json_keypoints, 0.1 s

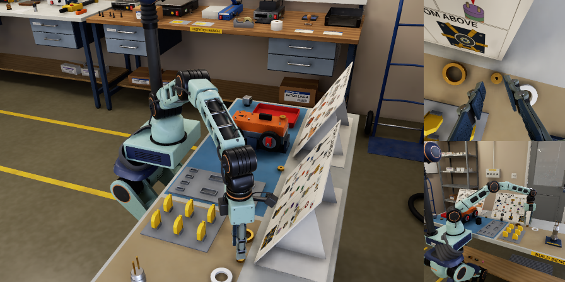R 482 -467 53, 0 1 -100, 50 -87 -1, 39. Base. Camera 718 -1201 848, -33 79 -51, 93 37 -3
{"arm": {"points": [482.1, -468.6, 173.4, 467.4, -441.7, 53.8, 496.5, -492.6, 53.1]}, "base": [0.0, 0.0, 0.000]}

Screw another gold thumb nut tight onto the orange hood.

{"arm": {"points": [482.8, -468.4, 171.4, 468.4, -441.6, 51.7, 497.4, -492.6, 51.2]}, "base": [0.0, -0.1, 0.000]}
